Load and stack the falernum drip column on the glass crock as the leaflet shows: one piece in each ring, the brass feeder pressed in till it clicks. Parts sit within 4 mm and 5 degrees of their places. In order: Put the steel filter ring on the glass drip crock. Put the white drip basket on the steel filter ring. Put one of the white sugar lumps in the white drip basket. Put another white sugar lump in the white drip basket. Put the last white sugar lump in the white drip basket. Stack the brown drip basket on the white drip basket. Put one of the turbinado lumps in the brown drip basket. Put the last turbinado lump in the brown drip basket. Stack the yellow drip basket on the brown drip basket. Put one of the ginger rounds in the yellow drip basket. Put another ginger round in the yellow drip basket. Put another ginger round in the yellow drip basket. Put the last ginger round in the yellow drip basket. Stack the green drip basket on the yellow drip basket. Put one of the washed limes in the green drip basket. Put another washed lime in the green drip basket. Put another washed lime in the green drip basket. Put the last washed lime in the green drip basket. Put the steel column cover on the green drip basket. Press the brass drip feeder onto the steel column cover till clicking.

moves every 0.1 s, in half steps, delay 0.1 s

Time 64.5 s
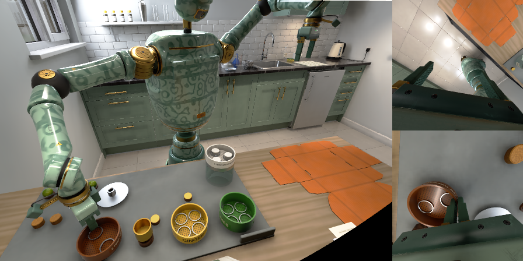C531 R419628328500600500424500564004e390536382 L623536471500600500424500435110e590478536

hold
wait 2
R501472501500494500500
R504440502500490500500
R514418509500482500500
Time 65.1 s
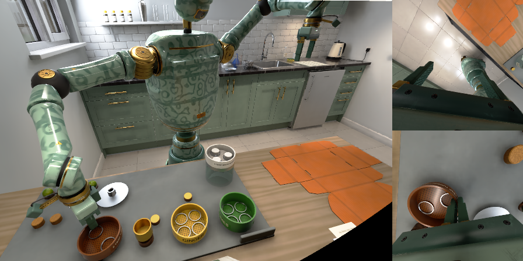C531 R420626328500600500422500563004e389535382 L623536471500600501424500435110e590478536

R528410515500474500500
R549428523500468500500
R565456530500466500500
R575472534500464500500
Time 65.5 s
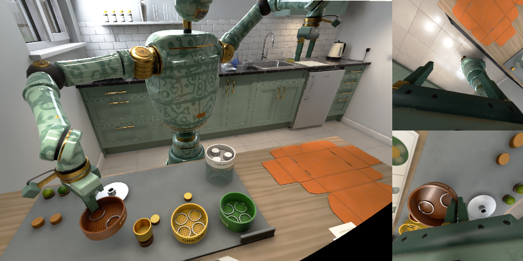C531 R426608331500600500412500548004e386530386 L623536471500600500424500435110e590477536

R578478537501462499500
R579480539501462499500
R578480537499464499500
R576480536499464499500
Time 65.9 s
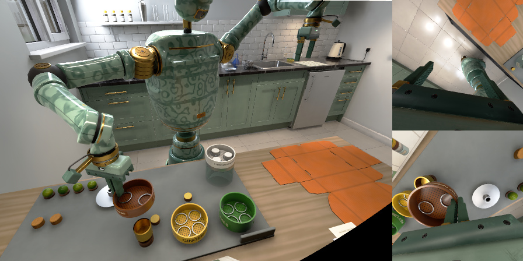C531 R443603339499600500402499521004e389532382 L623536471500600501424501435110e590478536

R576482539501464499500e531510472
R578480537501462499500
R576478536500462500500
R576480539500464500500
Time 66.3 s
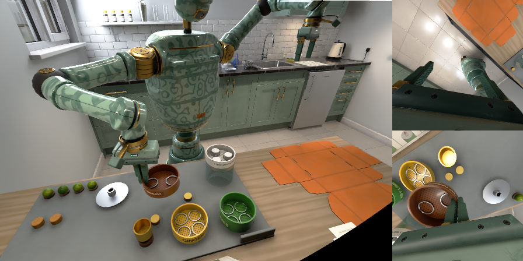C531 R460599347500600500400500492004e396535377 L623536471500600501424501435110e590478536

R578480537500464500500
R578480537501464499500
R576480539501464499500
R576480539499464499500
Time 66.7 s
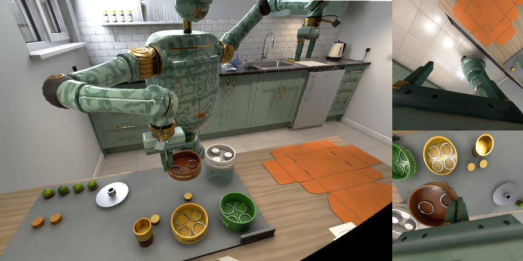C531 R478595355499600500407499464004e407537369 L623536471500600501424501435110e590478536

R578480537499464499500
R578480537501462499500e573492476
R576480539501462499500
R576480539500464500500
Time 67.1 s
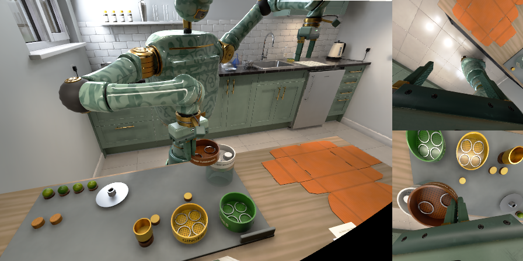C531 R495591363500600500421500439004e423537363 L623536471500600501424501435110e590478536

R571486536500466500500
R555500528501470499500
R536510519500478497500
R517510509500488497500
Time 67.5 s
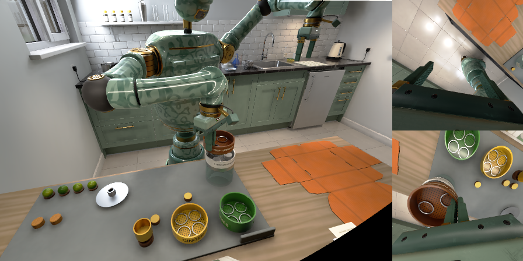C531 R510589370499600500439499421004e439536361 L623536471500600501424500435110e590478536

hold
hold
hold
hold
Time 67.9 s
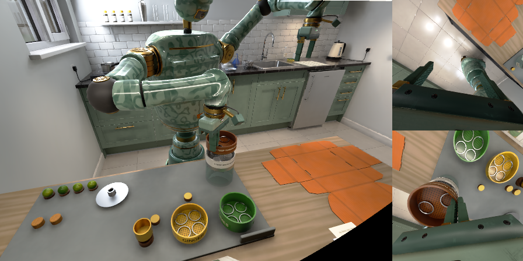C531 R512590371500600500443500418004e441537361 L623536471500600500424500435110e590478536

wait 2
R499512501500504500500
R497528503500506500500
R497530503500504500500
R497524500
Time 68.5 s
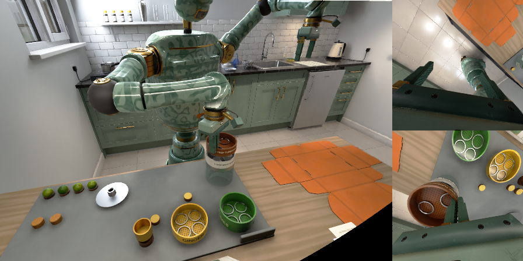C531 R512593371500600500441500419004e441539361 L623536471500600500424500435110e590478536

R499518501
R499514501
hold
R500502500500500500514
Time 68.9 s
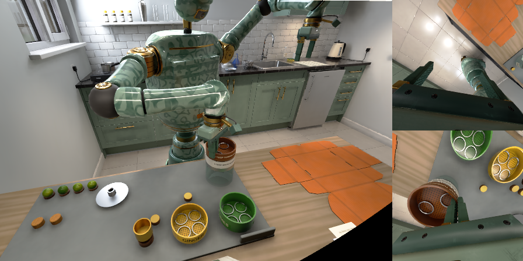C531 R512598371500600500441500419004e440541361 L623536471500600500424500435110e590478536

hold
hold
hold
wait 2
R499474501
